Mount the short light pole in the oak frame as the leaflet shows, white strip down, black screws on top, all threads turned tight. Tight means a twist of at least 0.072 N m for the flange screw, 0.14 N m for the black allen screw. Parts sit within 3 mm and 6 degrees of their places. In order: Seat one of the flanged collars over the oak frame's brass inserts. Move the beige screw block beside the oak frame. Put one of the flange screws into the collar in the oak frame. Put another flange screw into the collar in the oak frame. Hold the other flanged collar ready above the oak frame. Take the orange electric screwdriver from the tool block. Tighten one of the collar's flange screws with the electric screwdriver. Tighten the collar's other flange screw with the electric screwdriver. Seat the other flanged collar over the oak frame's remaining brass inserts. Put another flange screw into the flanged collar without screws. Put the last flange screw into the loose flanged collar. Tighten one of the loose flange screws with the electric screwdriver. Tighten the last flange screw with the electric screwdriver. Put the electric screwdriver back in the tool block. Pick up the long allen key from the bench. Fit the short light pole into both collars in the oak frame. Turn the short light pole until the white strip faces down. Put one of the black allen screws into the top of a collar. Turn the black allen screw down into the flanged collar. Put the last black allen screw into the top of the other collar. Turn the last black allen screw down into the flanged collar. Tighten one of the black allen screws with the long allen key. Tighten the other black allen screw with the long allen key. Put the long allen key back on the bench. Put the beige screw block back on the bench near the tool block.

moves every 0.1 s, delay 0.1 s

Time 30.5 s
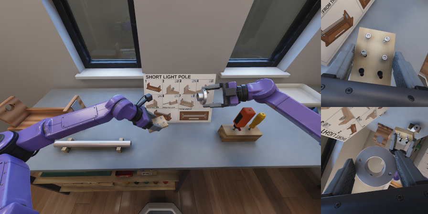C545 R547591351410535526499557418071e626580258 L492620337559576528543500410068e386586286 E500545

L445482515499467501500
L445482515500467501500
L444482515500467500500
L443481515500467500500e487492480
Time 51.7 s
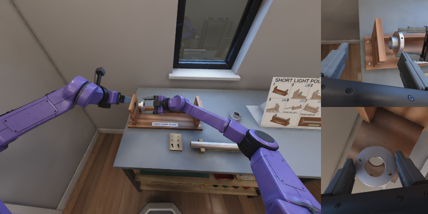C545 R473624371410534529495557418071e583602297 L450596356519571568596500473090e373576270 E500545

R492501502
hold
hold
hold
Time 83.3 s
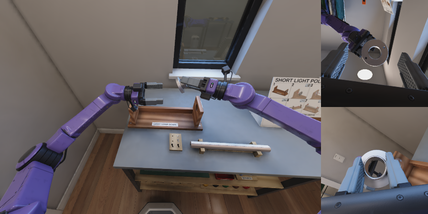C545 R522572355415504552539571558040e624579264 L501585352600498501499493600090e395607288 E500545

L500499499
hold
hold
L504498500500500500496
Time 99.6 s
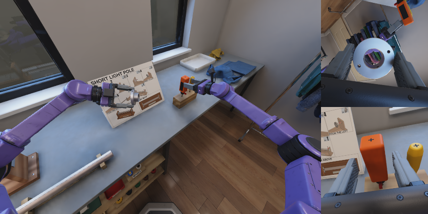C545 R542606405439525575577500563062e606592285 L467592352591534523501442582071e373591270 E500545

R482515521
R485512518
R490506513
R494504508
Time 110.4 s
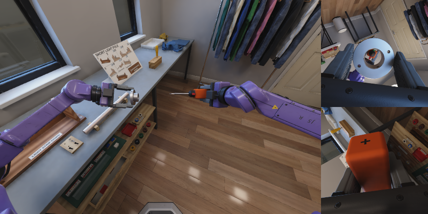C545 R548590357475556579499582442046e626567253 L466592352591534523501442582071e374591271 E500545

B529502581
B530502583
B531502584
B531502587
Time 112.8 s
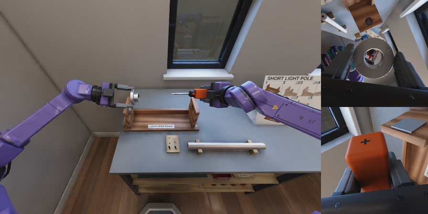C545 R549590357475556579500582442046e625567258 L467592352591534523501442582071e373591269 E500545

hold
hold
hold
R498495501503498498500 L499500499501501501500 B500500500
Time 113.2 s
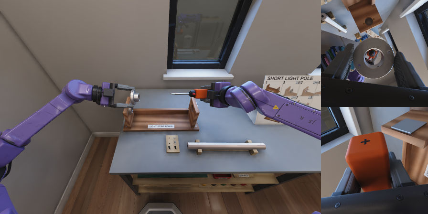C545 R549590357475556579500582442046e625567258 L467592352591534523501442582071e373591270 E500545

R495490503507496494500 L498500499502501502500
R491482506513492489500 L497500499503502503500
R487476508517489485500 L495500500504503504500
R484471510521486483500 L494501500505505505500
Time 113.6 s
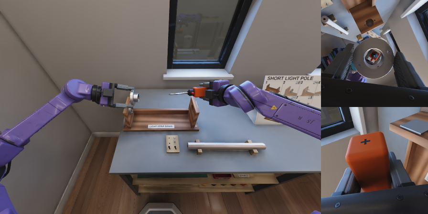C545 R547586359475550583512587452046e625566259 L466592352590536523504440580071e373590270 E500545

R482469511523485481500 L494501500506505506500
R481469511523485481500 L495501499506505506500
R481470509523485480500 L495500499506505506500
R479471505523485480500 L494500499506505506500
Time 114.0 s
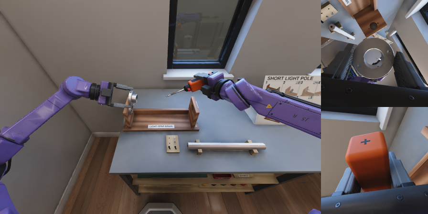C545 R540575363468532589541590482046e623564261 L464593352589542519514435575071e373589270 E500545

R477474501523485480500 L494500500506504506500
R475476497523485479500 L494501500506504506500
R475478495523486479500 L494501499505505506500
R474479494523486479500 L494501499505505506500
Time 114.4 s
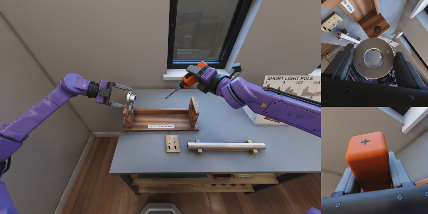C545 R531565364457516589564575518046e622562264 L462593352586547518523431568071e374588271 E500545

R473479493523486479500 L494500500506505506500
R473481492523486479500 L494501500506505506500
R474484490523486480500 L494500500506505506500
R474489487523486480500 L494501499506505506500
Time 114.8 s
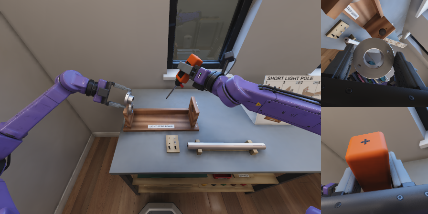C545 R521558361444504583575544549046e620560266 L459593352584553516534428561071e374587272 E500545

R474494485523486479500 L494501499506504506500
R474496483523486479500 L494500499506504505500
R474497483523487479500 L494500500506505505500
R475498482523487479500 L494501500506505506500
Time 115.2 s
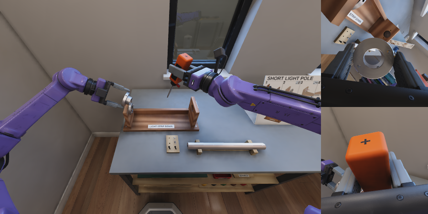C545 R511556356430498572571505570046e618559268 L457594352580557516542426553071e374585272 E500545

R475500482523487479500 L494501500506505506500
R477504482523487479500 L494500500506504506500
R478508481523487479500 L494500500505505506500
R480512481524486479500 L494501500506505506500
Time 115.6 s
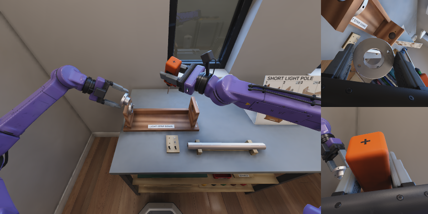C545 R502557350419500558555465576046e616557270 L455594352577562515551426544071e374584273 E500545

R482514481524486480500 L494501500506505506500
R483516481524486480500 L493501500506504506500
R483517481524487480500 L493500500505504506500
R484519481524487480500 L493500500506505506500
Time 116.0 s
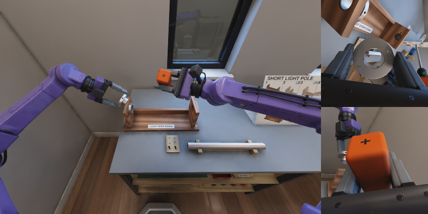C545 R494562343410507544527430567046e614556272 L452595352573567515559428535071e375583273 E500545

R486520483523487480500 L494500500506505506500
R490523484523487480500 L494501500506505506500
R493525487524486480500 L494500500506505506500
R495528487524486480500 L494500500506505506500
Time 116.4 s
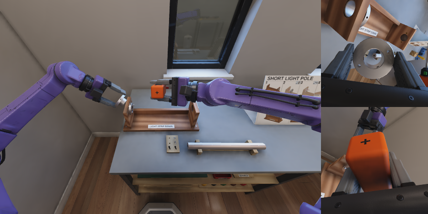C545 R490571337408520533496410543046e612554274 L450595353568571516567430526071e375582273 E500545

R495529489524486480500 L494500500506504506500
R496529489524487480500 L494500500506504506500
R497529490524486480500 L493500500506505506500
R499529492524486480500 L493500500505505506500
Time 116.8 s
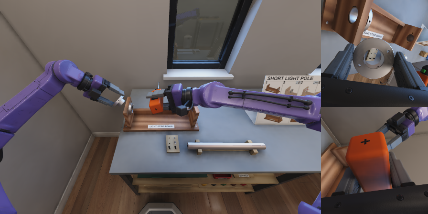C545 R488582332410535524466407510046e609553276 L448596353563575518574434516071e374580273 E500545

R501529495524486480500e492494505 L494500500505505506500
R504529499524486480500 L494500501506505506500
R506530501524486480500 L494500501506505506500
R507530503524486480500 L494500500506504506500
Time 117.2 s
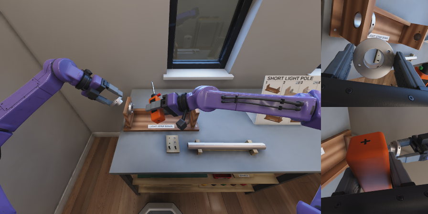C545 R488594331417552522444421474046e606550278 L445596353559579520579439506071e374579273 E500545

R507529503524486480500 L494500500506504506500
R508528504524487480500 L494500500506505506500
R508526505524487480500 L493500501506505506500
R509525508523487480500 L494500500506505506500
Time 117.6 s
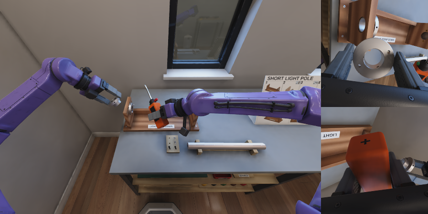C545 R491605333428565526435451442046e602546280 L443596354554581523584446496071e374578272 E500545

R510523512523487479500e481484503 L493500500506505506500
R512521514523487479500e479483502 L494500500506505506500
R512519515524487479500e476481501 L494500501506504506500
R512517516524487479500 L494500501506504506500
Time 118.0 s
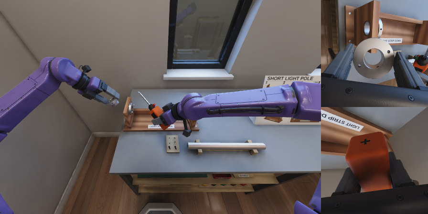C545 R495614337442573535439489422046e595540281 L440597354549583526587453487071e373577271 E500545

R511516516524487479500 L494500500505505505500
R510513517523488479500 L493500500505505506500
R510510518523488479500 L494500501506505506500
R509506520524489478500 L494499501506505506500
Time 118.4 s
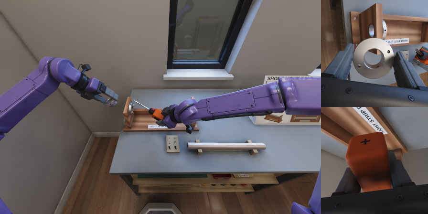C545 R499621344456575549456530415046e585533282 L438597355544585529590461478071e373577270 E500545

R509503520524490478500 L494499501506505506500
R508501521524490478500 L494499500506505506500
R507501521523490479500 L493500501506504506500
R504503521520491482500 L494500501506504506500
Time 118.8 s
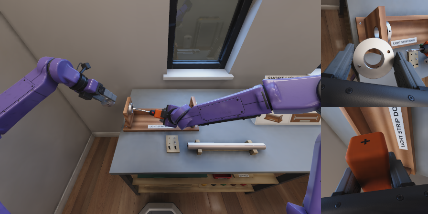C545 R502622352469568566482564425046e579533284 L436597355539586533591470470071e372576269 E500545

R501506521516494487500 L494500501506505506500
R498510521510496492500 L495499501506505506500
R496512520505498496500 L494499501505504505500
R496511515 L495499500504503504500
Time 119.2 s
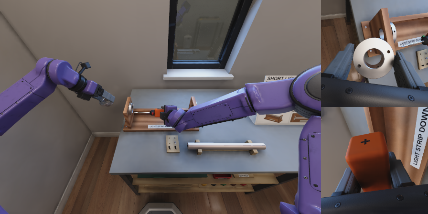C545 R502625360474560576499578438046e574537289 L433597356535586538590480462071e371576268 E500545

R497508510
L499499499501501501500
R500501501 L500499499501501501500
hold
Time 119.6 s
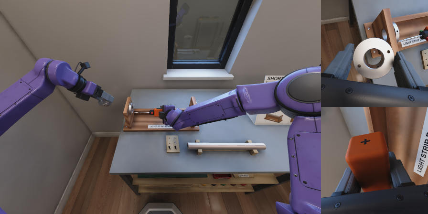C545 R501628364474559576500579438046e571541292 L432597356533586539590484460071e371576267 E500545

hold
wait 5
R499498499
R497497499
R495497499
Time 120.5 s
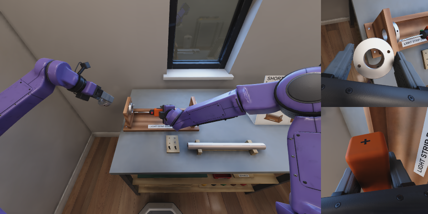C545 R501628364474560576500579438046e571541292 L432597356533586540590484459071e371576267 E500545

R495498499
R495499499
R495499499
R495499499
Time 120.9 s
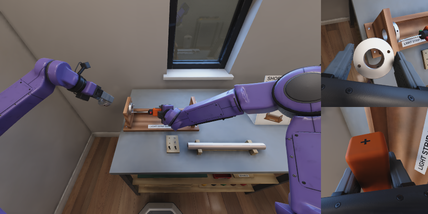C545 R499628364474559576500579438046e570540292 L432597356533586540590484459071e371576267 E500545

R493499499 L500499499
hold
hold
hold
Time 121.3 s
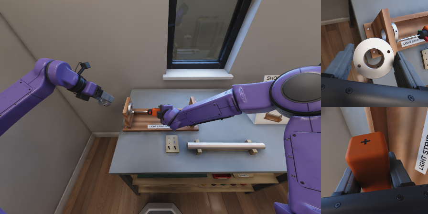C545 R498628364475559576499579438046e568540292 L432597356533586540590485459071e370576267 E500545

R493498498
hold
R493496498 L498499499
R494497499
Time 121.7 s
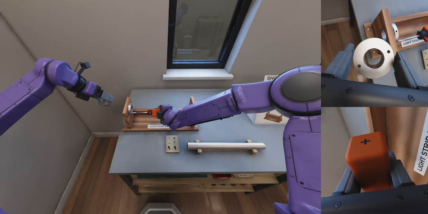C545 R498628364475560576502579438046e568540292 L432597356533586540590485459071e370576267 E500545

hold
hold
hold
R493497497
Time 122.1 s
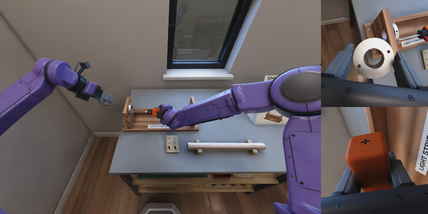C545 R499628364476560576500579438046e567540292 L432597356533586540590484459071e370576266 E500545

hold
hold
hold
hold
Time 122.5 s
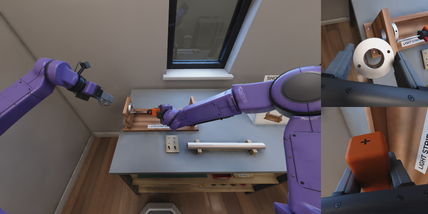C545 R498628364475559577499579439046e568540292 L432597356533586540590485459071e370576267 E500545

hold
hold
hold
hold
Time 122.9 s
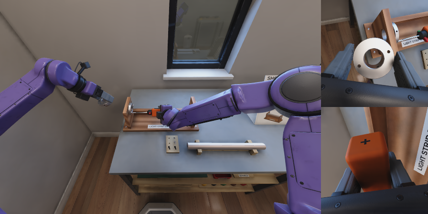C545 R498628364475560576501579438046e567540292 L432597356533586540590485459071e370576267 E500545

hold
hold
hold
R494498498
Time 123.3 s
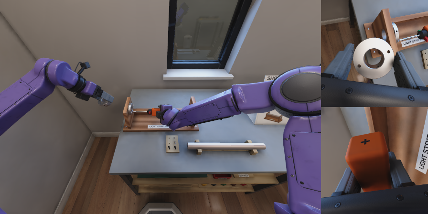C545 R498628364475559577499579438046e568540292 L432597356533586540590485459071e370576267 E500545

hold
hold
R493497498
hold
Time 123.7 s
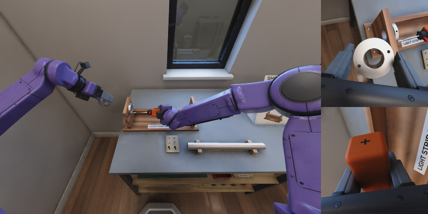C545 R498628364475560576501579438046e567540292 L432597356533586540590485459071e370576267 E500545

hold
R494499499
hold
hold
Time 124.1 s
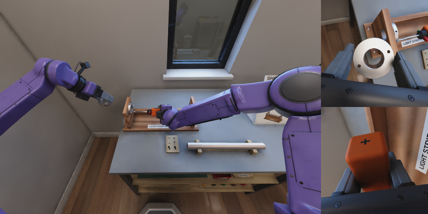C545 R498628364476560577499579438046e567540292 L432597356533586540590485459071e370576267 E500545

R493497498
hold
hold
R495498499
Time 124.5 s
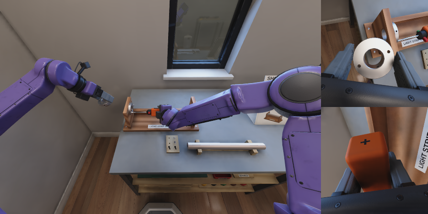C545 R497628364475559576500579439046e567540293 L432597356533586540590484459071e370576267 E500545

hold
hold
R494498499
hold
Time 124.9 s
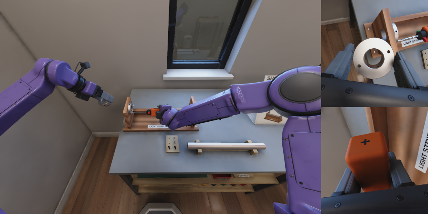C545 R497628364475559576500579439046e567540292 L432597356533586540590485459071e370576267 E500545

hold
hold
hold
hold
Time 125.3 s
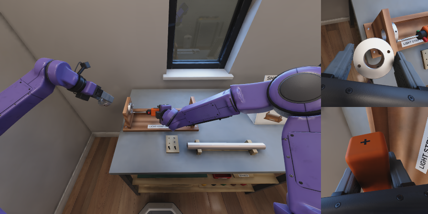C545 R497628364474559577501580439046e567541293 L432597356533586540590485459071e370576267 E500545

R494499497
hold
hold
hold
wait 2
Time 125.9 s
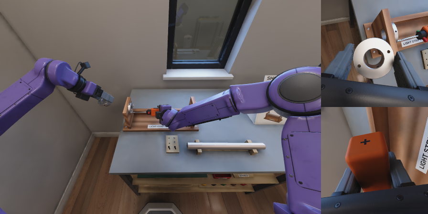C545 R497628364475558577500580440046e567541293 L432597356533586540590485459071e370576267 E500545

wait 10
R494499499501500501500
R495498500504500501500
R497498500506500501500
R498496500507500500500
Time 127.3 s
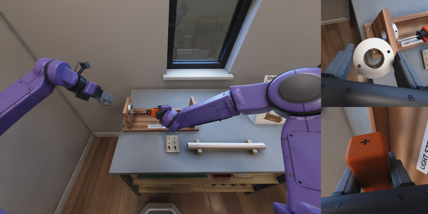C545 R497628364474556579500582442046e568542293 L432597356533586540590485459071e370576267 E500545

R500496500
R502497500503500500500
R504498499
R507499499 L501499500
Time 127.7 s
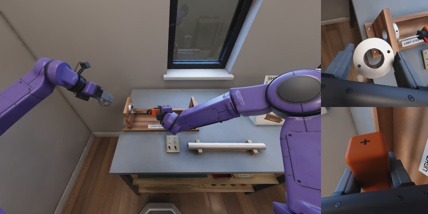C545 R498627364475551582501585447046e569543294 L432597356533586540590484459071e371576267 E500545

R507498499
hold
hold
hold
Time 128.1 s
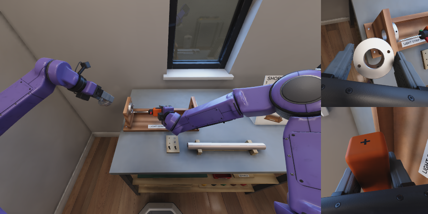C545 R500627364474551582500585447046e571543294 L432597356533586540590484459071e371576267 E500545

R500499503499500500500
R500501508498500501500 L500499499
R501501515496500501500
R502501521495500500500
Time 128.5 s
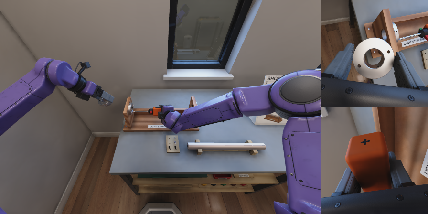C545 R500627366474552581500584446046e571543294 L432597356533586540590484459071e371576267 E500545

R503501524494500500500 L500500499
R503501522495501500500
R503499517496501500500
R502498512497500500500
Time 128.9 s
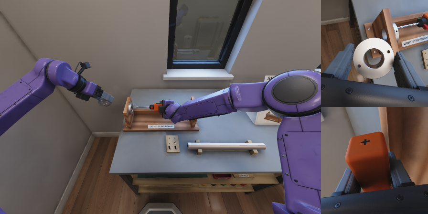C545 R501628375475558577499580440046e568543294 L432597356533586540590484459071e371576267 E500545

R501498507
hold
hold
hold
hold
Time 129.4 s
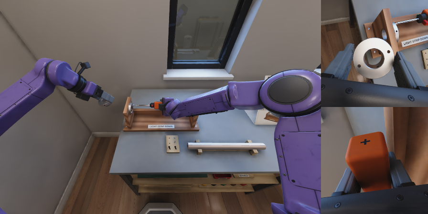C545 R501628378475560576500579438046e566543294 L432597356533586540590484459071e371576267 E500545

hold
hold
R501499499
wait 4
R498499500
R496498500
R494498500
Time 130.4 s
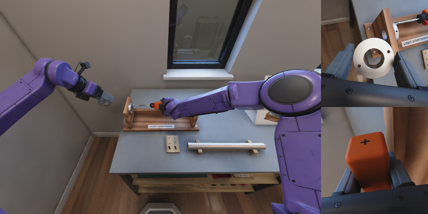C545 R501628378475560576500579438046e566543294 L432597356533586540590484459071e371576267 E500545

R494498499
R494499499
R495499499
R495499499
